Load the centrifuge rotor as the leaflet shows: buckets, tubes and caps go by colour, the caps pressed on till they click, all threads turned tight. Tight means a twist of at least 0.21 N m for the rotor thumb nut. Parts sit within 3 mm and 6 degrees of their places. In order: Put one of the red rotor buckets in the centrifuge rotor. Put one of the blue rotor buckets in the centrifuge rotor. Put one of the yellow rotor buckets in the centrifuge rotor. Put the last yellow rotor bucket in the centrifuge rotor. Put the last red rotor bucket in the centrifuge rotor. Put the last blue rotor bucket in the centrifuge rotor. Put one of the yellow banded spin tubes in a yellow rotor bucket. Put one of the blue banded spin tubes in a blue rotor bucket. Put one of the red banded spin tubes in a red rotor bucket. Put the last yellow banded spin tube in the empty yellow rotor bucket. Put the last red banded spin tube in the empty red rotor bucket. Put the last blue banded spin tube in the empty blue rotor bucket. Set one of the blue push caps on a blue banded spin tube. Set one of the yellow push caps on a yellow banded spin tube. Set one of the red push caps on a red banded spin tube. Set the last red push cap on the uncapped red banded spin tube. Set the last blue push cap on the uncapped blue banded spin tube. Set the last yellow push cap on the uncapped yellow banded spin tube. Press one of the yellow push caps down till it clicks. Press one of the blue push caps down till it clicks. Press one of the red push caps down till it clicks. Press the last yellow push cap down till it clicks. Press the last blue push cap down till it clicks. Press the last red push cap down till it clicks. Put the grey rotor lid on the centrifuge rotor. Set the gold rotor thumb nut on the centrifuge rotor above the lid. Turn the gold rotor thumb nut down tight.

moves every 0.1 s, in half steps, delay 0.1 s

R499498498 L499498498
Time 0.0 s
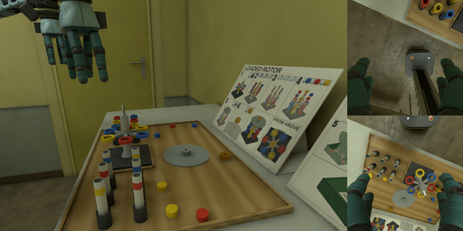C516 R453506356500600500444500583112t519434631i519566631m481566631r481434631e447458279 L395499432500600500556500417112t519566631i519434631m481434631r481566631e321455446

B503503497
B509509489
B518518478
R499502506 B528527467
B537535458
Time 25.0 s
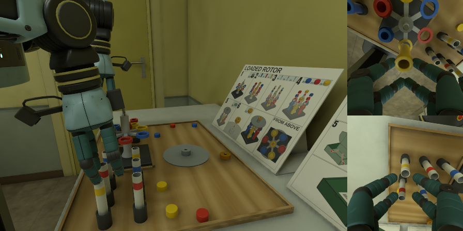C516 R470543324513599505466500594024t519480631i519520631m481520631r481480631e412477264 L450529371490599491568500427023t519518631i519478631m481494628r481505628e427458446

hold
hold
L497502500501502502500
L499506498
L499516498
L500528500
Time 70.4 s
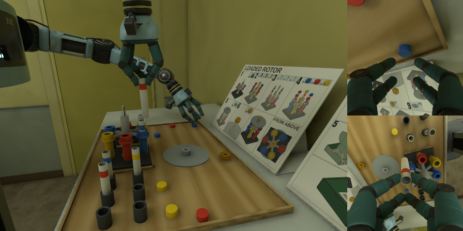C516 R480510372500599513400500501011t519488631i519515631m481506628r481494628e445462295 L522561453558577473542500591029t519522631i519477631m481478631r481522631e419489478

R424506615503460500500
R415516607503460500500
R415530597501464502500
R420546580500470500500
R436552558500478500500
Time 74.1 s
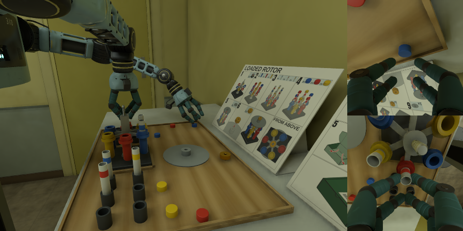C516 R459541401492599512406497465011t519488631i519515631m481506628r481494628e454472320 L522561453558577473542500591029t519522631i519477631m481478631r481522631e419490478

R498500497500498500500t500502499i500495498m500498499r500502499
R498500497500496500500t500499500i500501500m500501500r500499500
R499498498500494500500t500497500i500503500m500503500r500497500
R497484500t500495500i500505500m500505500r500495500
R498466497t500494500i500506500m500509502r500492502
R500434490502496499500i500503500m500510502r500491502
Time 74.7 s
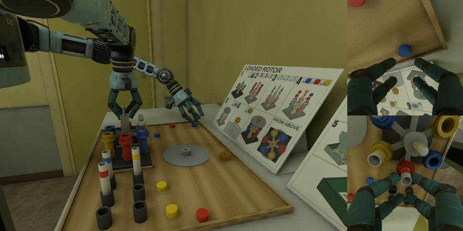C516 R459540401491599512407496462019t519484631i519519631m481509628r481490628e454472320 L522561453558577473542500591029t519522631i519477631m481478631r481522631e419490478

R505410474502492499500i500501500m500509502r500492502
R514410445502484499500
R523426418500474500500
R531460394499468498500i500499500m500502501r500498501
R534488382499464498500
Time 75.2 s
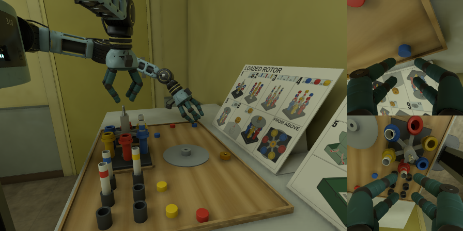C516 R462524392491599512411498454025t519480631i519521631m481519630r481481630e452466312 L522561453558577473542500591029t519522631i519477631m481478631r481522631e419490478

R534514379500462497500
R534532379500462497500
R533550385500464497500e461526422
R531562392499466498500e464526435
R526572408499472498500e469528448
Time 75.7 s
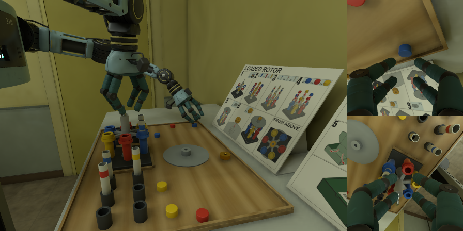C516 R469529368490599511426500432024t519480631i519520631m481520631r481480631e445470293 L522561452558577473542500591029t519522631i519477631m481478631r481522631e419490478

R521574424499478498500e478526467
R513566450499486498500
R505548474500492500500
R500528490
hold
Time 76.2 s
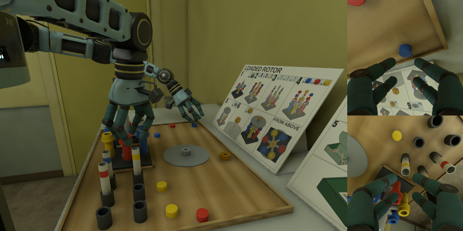C516 R473542355489599509436500423024t519480631i519520631m481520631r481480631e440474285 L522561452558577473542500591029t519522631i519477631m481478631r481522631e419490478

hold
hold
R498498501
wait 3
R498498501
hold
R497498502
hold
R498498501
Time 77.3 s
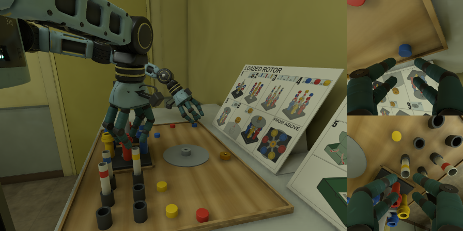C516 R473543355489599509436500423024t519480631i519520631m481520631r481480631e440475285 L522561452558577473542500591029t519522631i519477631m481478631r481522631e419490478

R498498501
hold
R496500501499498498500
R494506502499496498500
R493516500
R496526501
R497530500
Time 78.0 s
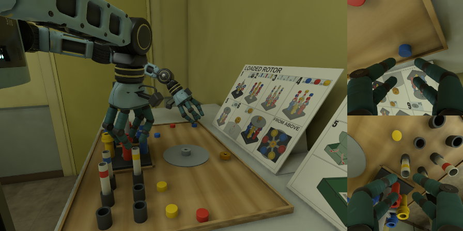C516 R473544356490599509437500422024t519480631i519520631m481520631r481480631e440475286 L522561452558577473542500591029t519522631i519477631m481478631r481522631e419490478

R497528500
R497518500t500504500i500494500m500495500r500505500
R498510501502502499500
Rt500504500m500495500r500505500
R497500500t500504500i500494500m500495500r500505500
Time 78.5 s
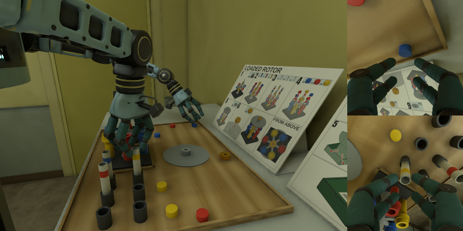C516 R473549356490599509437500422018t519483631i519517631m481517631r481483631e441477286 L522561452558577473542500591029t519522631i519477631m481478631r481522631e419490478

R497498500500502500500t500504500m500495500r500505500
Rt500502499i500496498m500497499r500503499
Rt500505497i500490495m500492496r500508496
Rt500509496i500484492m500487494r500512494
R497496500t500510496i500484493m500487494r500512494
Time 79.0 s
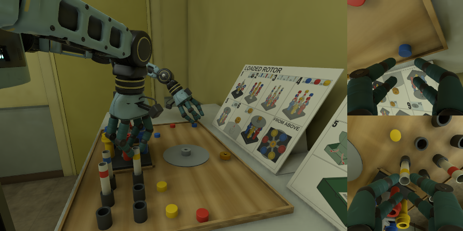C516 R473549356490599509436501423013t519485631i519514631m481511630r481489630e441477286 L522561452558577473542500591029t519522631i519477631m481478631r481522631e419490478

R497484500r500509496
R497466500
R497434502
R492406506500496500500
R479392516500488500500
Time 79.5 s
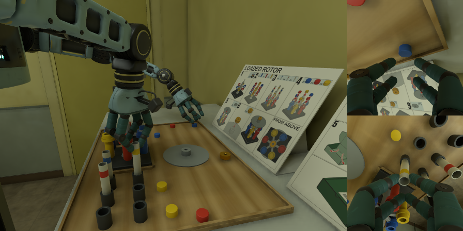C516 R473544356490599509436501423011t519485630i519513631m481506628r481494628e440476285 L522561452558577473542500591029t519522631i519477631m481478631r481522631e419490478

R462392529500478500500
R442408543498466501500
R430424553498458501500e520464533
R420444560498452501500
R420460563500450500500
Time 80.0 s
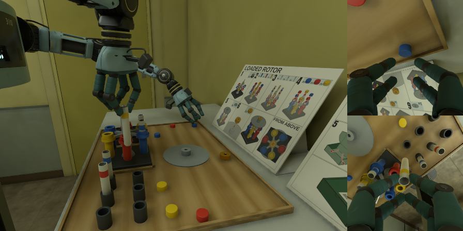C516 R465524362489599507449500414011t519485630i519513631m481506628r481494628e441469287 L522561452558577473542500591029t519522631i519477631m481478631r481522631e419490478

R422478559500452500500
R430492553501458502500
R447504540501468502500
R466512525501480502500
R481512512
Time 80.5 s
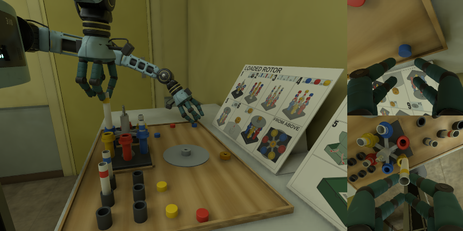C516 R450520373488599503478500402011t519485630i519513631m481506628r481494628e446465296 L522561453558577473542500591029t519522631i519477631m481478631r481522631e419490478

R491506504500496500500
R496502501500498500500
hold
hold
hold
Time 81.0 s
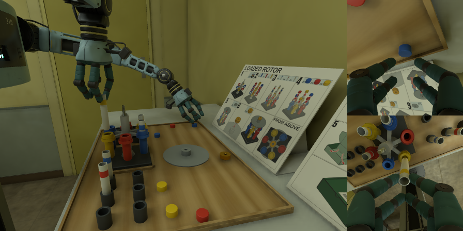C516 R448521375487599502483500401011t519485630i519513631m481506628r481494628e447466297 L522561453558577473542500591029t519522631i519477631m481478631r481522631e419490478

hold
hold
R498500497
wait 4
R498506501
R500516500503500500500
R500536500
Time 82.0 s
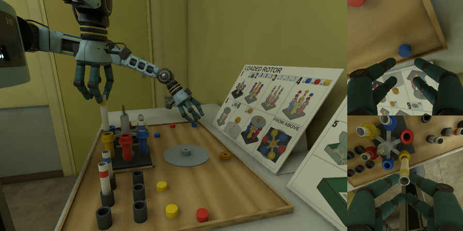C516 R448521374487599502483500401011t519485630i519513631m481506628r481494628e447466297 L522561453558577473542500591029t519522631i519477631m481478631r481522631e419490478

R499552498
R497564500
R497568500
R497564500
R497558500
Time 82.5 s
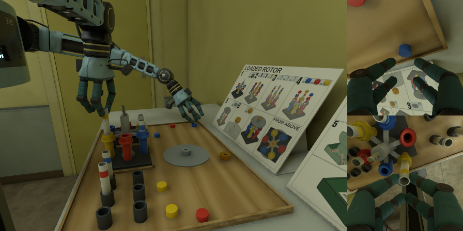C516 R449532374486599503483501401011t519485630i519513631m481506628r481494628e447471297 L522561453558577473542500591029t519522631i519477631m481478631r481522631e419490478

R497542500
R497528500e502506503
R497514500
hold
hold
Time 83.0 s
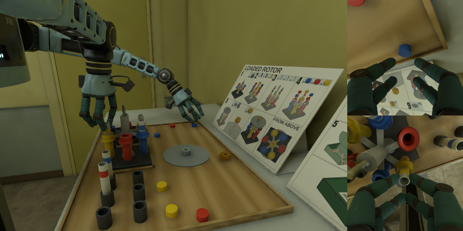C516 R449540374487599504483501401011t519485630i519513631m481506628r481494628e448474297 L522561453558577473542500591029t519522631i519477631m481478631r481522631e419489478

hold
R499500498t500508497i500488495m500494497r500506497
R499500498500498500500t500503499i500496499m500498499r500502499
R499500498500496500500t500499500i500501500m500501500r500499500
R499496498500494500500t500497500i500503500m500503500r500497500
R497484500t500496500i500504500m500504500r500496500
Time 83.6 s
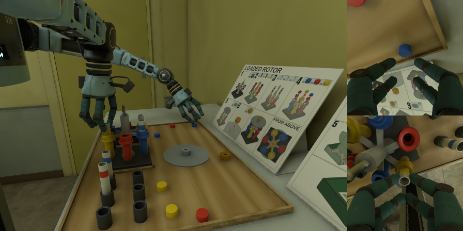C516 R449541374487599504484501401013t519485630i519514631m481507628r481493628e448474297 L522561453558577473542500591029t519522631i519477631m481478631r481522631e419489478

R499468498
R500452487500494500500i500503500m500507501r500494501
R506444468500488500500i500503500m500508502r500493502
R513452438500478500500t500500501m500508502r500492502
R521470409498468501500t500499501m500506502r500494502
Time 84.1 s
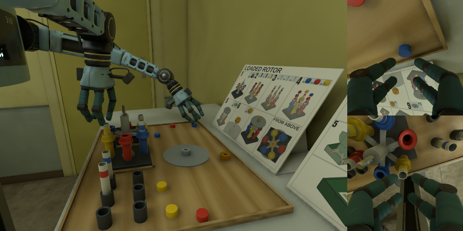C516 R449534373487599503488502401021t519481630i519518631m481513629r481487629e447471295 L522561453558577473542500591029t519522631i519477631m481478631r481522631e419489478

R527492390498462501500r500496501
R528510381497458500500m500503501r500497501
R530526380497458500500
R528536384497458500500
R525544396497462500500
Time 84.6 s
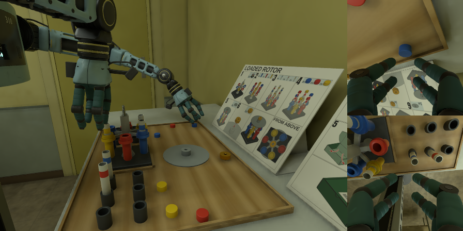C516 R455532352486599500513501401023t519480631i519520631m481519631r481481631e436473280 L522561452558577473542500591029t519522631i519477631m481478631r481522631e419489478

R521548414497468500500
R514546439497478500500
R508538464
R504522485499494498500
R499510496
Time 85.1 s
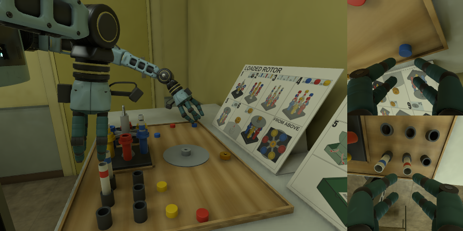C516 R459541335486599496534501406023t519480631i519520631m481520631r481480631e427476273 L522561452558577473542500591029t519522631i519477631m481478631r481522631e419489478

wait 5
R497498502
hold
hold
hold
R497504500500498500500
R496510501
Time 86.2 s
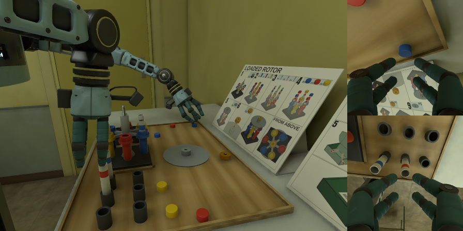C516 R459543335487599495535500406023t519480631i519520631m481520631r481480631e427476272 L522561452558577473542500591029t519522631i519477631m481478631r481522631e419489478

R496522501
R496530501500498500500
R497530500
R497524500t500505500i500495500m500495500r500505500
R498512501500502500500
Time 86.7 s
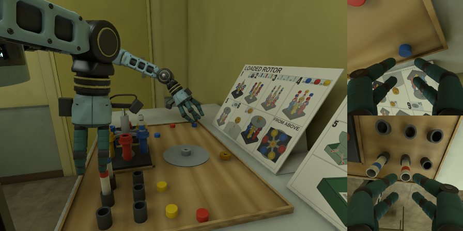C516 R459547335487599495536500407023t519480631i519520631m481520631r481480631e427478273 L522561452558577473542500591029t519522631i519477631m481478631r481522631e419489478

Rt500505500m500495500
Rt500505500i500495500m500495500r500505500
R497500500500502500500t500501500i500499500m500495500r500505500
Rt500504498i500494498m500495498r500505498
Rt500507497i500487495m500490496r500509496
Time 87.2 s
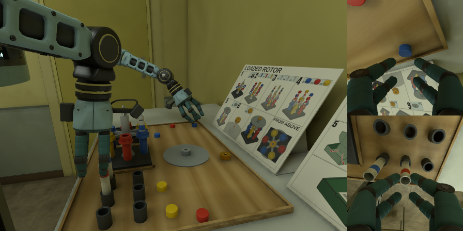C516 R459549335487599495535500406014t519485632i519516632m481513631r481487631e427478273 L522561452558577473542500591029t519522631i519477631m481478631r481522631e419489478

Rt500511495i500483492m500487493r500513493
R498498501t500510496i500484493m500489495r500511495
R498490501t500511496i500483493m500492496
R498474501
R498444501
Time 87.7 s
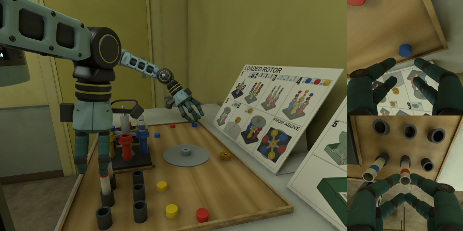C516 R459549335486599495534500406011t519487630i519514631m481506628r481494628e427478273 L522561452558577473542500591029t519522631i519477631m481478631r481522631e419489478

R498410504e498472497 Le503502498
R499386516499494498500
R501378534500484500500
R503388558498472501500
R507406580498462501500
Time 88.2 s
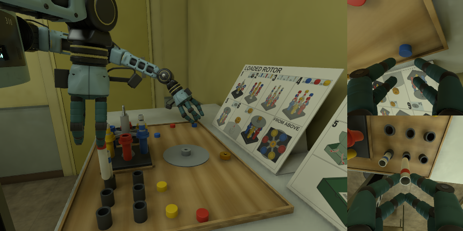C516 R459532336487599495537500407011t519487631i519514631m481506628r481494628e427473273 L522561452558577473542500591029t519522631i519477631m481478631r481522631e420489478

R511432597498456501500
R512454609500452500500
R512478609501450502500e569474591
R510496603502452499500
R507510582502462499500
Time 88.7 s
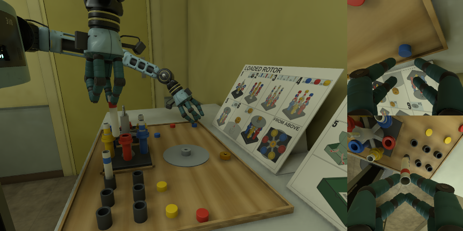C516 R462518355489599491563500422011t519487631i519514631m481506628r481494628e441467288 L522561453558577473542500591029t519522631i519477631m481478631r481522631e420489478

R503520558502474499500
R501520532502484499500
hold
R498506504
hold
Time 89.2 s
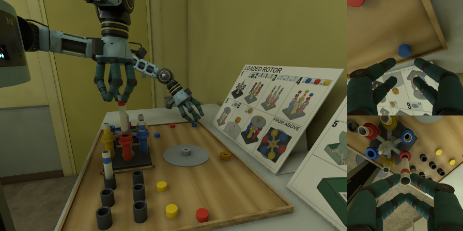C516 R463521367491599489577500436011t519487631i519514631m481506628r481494628e448466299 L522561453558577473542500591029t519522631i519477631m481478631r481522631e420489478

hold
hold
R500506500
R500516500498502501500
R500536500
R500552500
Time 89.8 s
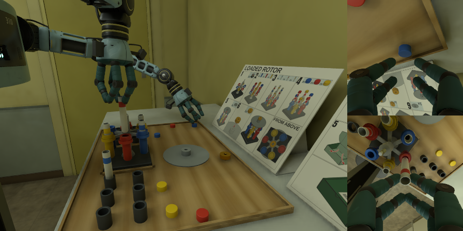C516 R463522367491599489577500436011t519487631i519514631m481506628r481494628e448467299 L522561453558577473542500591029t519522631i519477631m481478631r481522631e420489478

R499564498500500500500
R497568500
R497564500
R497556500
R497542500
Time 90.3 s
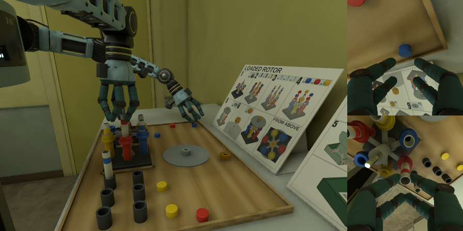C516 R463534367490599489577500436011t519487631i519514631m481506628r481494628e449472300 L522561453558577473542500591029t519522631i519477631m481478631r481522631e420489478

R497528500
R499514498
hold
hold
R497500500
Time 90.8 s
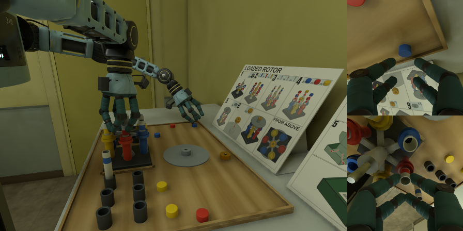C516 R463541367490599489577500436011t519487631i519514631m481506628r481494628e449474300 L522561453558577473542500591029t519522631i519477631m481478631r481522631e420489478

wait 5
R499500498
hold
hold
R497500500500502500500t500505499i500491497m500496499r500504499
Rt501500500i500501500m500499500r500499500
R497500500500504500500t500498500i500502500m500502500r500498500
R497498500500504500500t500496500i500504500m500504500r500496500
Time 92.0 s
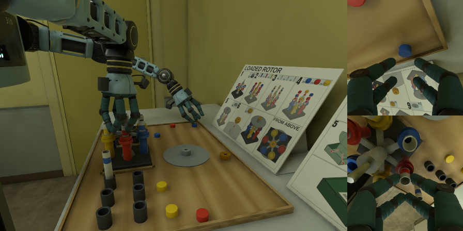C516 R463541367491599489576500435012t519486631i519514631m481506628r481493628e449474300 L522561453558577473542500591029t519522631i519477631m481478631r481522631e420489478

R497486500500504500500t500494500i500505500m500508501r500493501
R498470497t500495500m500510502r500491502
R495460486500504500500t500497500i500502500m500509502r500492502
R489462468500504500500m500507502r500493502
R478482437500508500500
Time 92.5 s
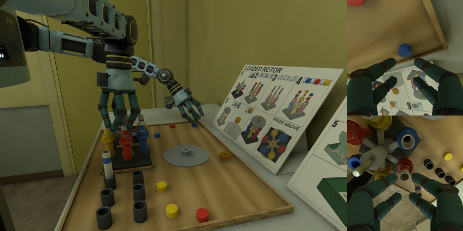C516 R463537366490599489574500433024t519480631i519520631m481515630r481485630e448473299 L522561453558577473542500591029t519522631i519477631m481478631r481522631e420489478

R471504412500512500500e450498417
R469526403500514500500
R471538412500512500500m500501500
R479540438500508500500
R485536464
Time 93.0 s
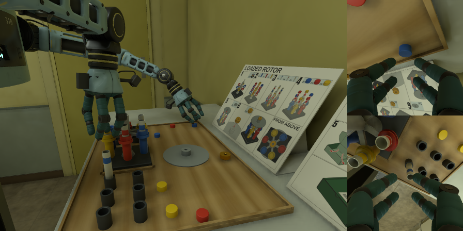C516 R459538351490599491569500428024t519480631i519520631m481519631r481481631e439473284 L522561452558577473542500591029t519522631i519477631m481478631r481522631e420489478

hold
R496510495498502501500
hold
hold
hold
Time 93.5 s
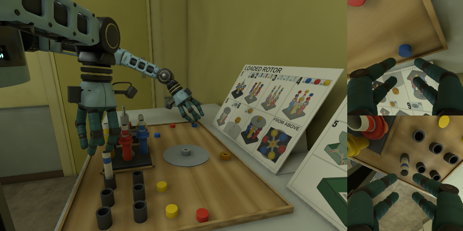C516 R457543346489599491568500426024t519480631i519520631m481520631r481481631e436475281 L522561452558577473542500591029t519522631i519477631m481478631r481522631e420489478

R497506500500498497500
R496512501500496497500
R496524501
R497532502
R498530501
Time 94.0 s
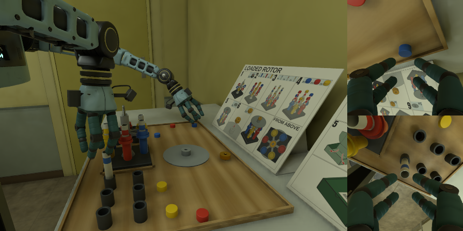C516 R457545346490599491569500427024t519480631i519520631m481520631r481481631e436476281 L522561452558577473542500591029t519522631i519477631m481478631r481522631e420489478

R498524501t500505500i500495500m500496500r500504500
hold
R497506500500502500500t500505500i500495500m500496500r500504500
Rt500505500i500495500m500496500r500504500
Rt500505500i500495500m500496500r500504500
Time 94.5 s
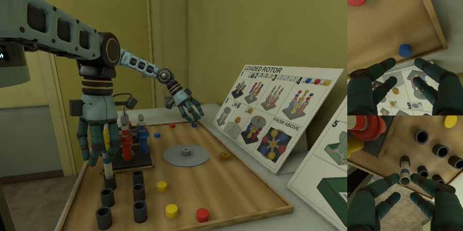C516 R457549346490599491568500427015t519484631i519516631m481516631r481484631e437477281 L522561452558577473542500591029t519522631i519477631m481478631r481522631e420489478

Rt499500500i500499500m500496500r500504500
Rt500503499i500494498m500497499r500503499
Rt500507497i500488495m500492497r500508497
Rt500511495i500483492m500487494r500513494
R498492501i500485493m500489495r500511495 L497500500
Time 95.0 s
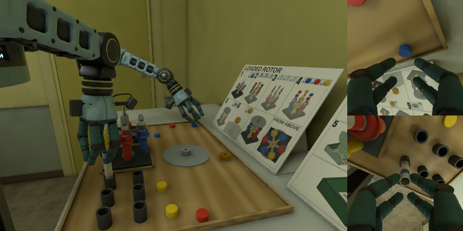C516 R457549346490599491568500427012t519486631i519514631m481510629r481491629e437477281 L522561452558577473542500591029t519522631i519477631m481478631r481522631e420489478

R498478501t500510496i500485494m500493497 L499504498500498500500
R498454501t500509497m500495498r500505498 L500512497
R496430501i500486494 L499520498
R483414508500502500500t500508497m500496498r500504498 L497524500499498498500
R463410520500504500500i500486495 L497522500
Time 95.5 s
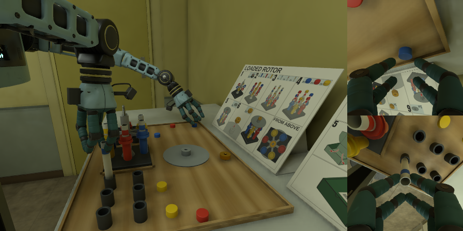C516 R457542346490599491568500427011t518487631i519514631m481506628r481494628e436476281 L522564452558577474541500591029t519522631i519477631m481478631r481522631e420490476

R440414540500506500500e512466516 L497514500t500490500i500511500m500510500r500490500
R424424559500508500500e526464535 L497506500500502500500t500497499i500506498m500505499r500495499
R423434578498508501500e543462558 Lt500496500i500504500m500504500r500496500
R432444596498510501500e556464578 Lm500505500r500495500
R455456609500510503500e561464597 L497500502500502500500t500501500i500501500m500504500r500496500
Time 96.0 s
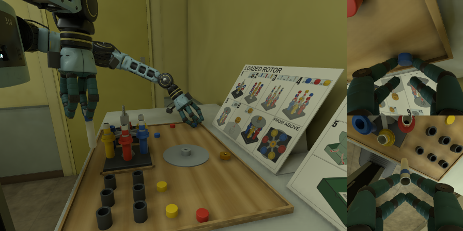C516 R445525356491599491565499424011t518487631i519514631m481507628r481494628e439469284 L522566452559577473541500591021t519518631i519481631m481483631r481516631e420493475

R480464620501512502500e560472613 Lt500501500r500496500
R505476619501512502500e551478614 Lt500497499i500505498m500502499r500498499
R522488609501510502500i499487495m500496499r500503499 Lt500493498i500510497m500506497r500494497
R528500587 L497500500t500491497i500513496m500509496r500491496
R524510559502504499500i499487495
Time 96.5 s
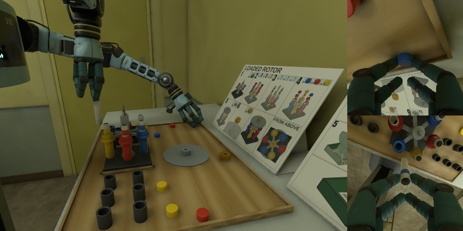C516 R443520379489599491559499419011t518487631i519514631m481507628r481494628e450463306 L522566452558577473542500591019t518517631i519482631m481489629r481510629e420493475

R515512534502504499500 Lr500495498
Lt500493498
hold
R500502500502500499500
R500500500
hold
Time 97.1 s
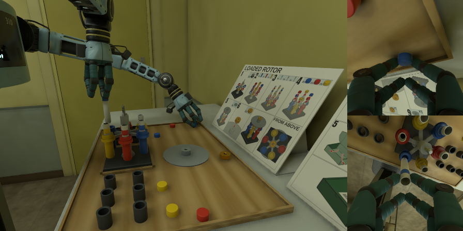C516 R446521385489599492557500418011t518487631i519514631m481506629r481493629e452464313 L522566452558577473542500591018t519517630i519483631m481493628r481507628e420493475

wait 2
R500504500497500500500t500510496i499483492m500493496r500507496
R501508502494500499500t500511496i499482492m500492496r500508496
R501516502i499482492
R501522502i499482492
R500538500
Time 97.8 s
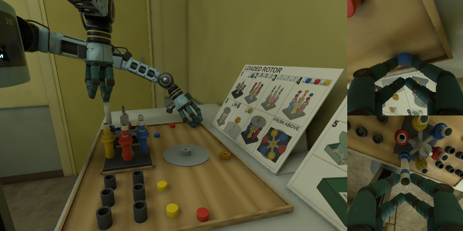C516 R447523385489599490558498418011t518487631i519514631m481506628r481494628e453464314 L522566452558577473542500591018t519517630i519483631m481493628r481507628e420493475

R499550498
R497562500
R497564500
R497560500
R497550500
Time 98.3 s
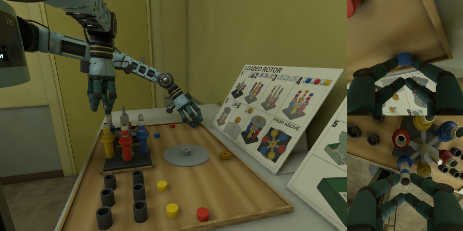C516 R447533385489599489558498418011t518487631i519514631m481506628r481494628e453469315 L522566452558577473542500591018t519517630i519483631m481493628r481507628e420493475

R497536500
R499524498i499482492r500508496
Ri499482492
R499506498i499482492
Ri499482492
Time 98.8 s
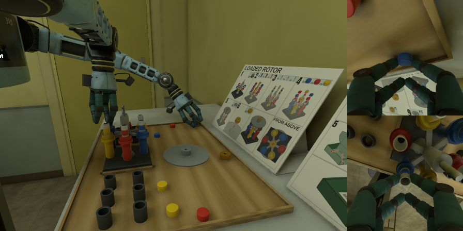C516 R447540385489599490558498418011t518487631i519514631m481506628r481494628e454472316 L522566452558577473542500591018t519517630i519483631m481493628r481507628e420493475

Ri499482492
Ri499482492
Ri498482492
Rt500505498i499491496m500496498r500504498 L496490498
R498500501500498500500t500501500i500500499m500501500r500500501 L495476496
R500498500500496500500t500498500i500502500m500502500r500498500 L486450485t500494499i500510497m500501500r500499500
R497498500500494500500t500496500i500504500m500504500r500496500 L467424470502504499500t500496499i500507498m500497501r500503501
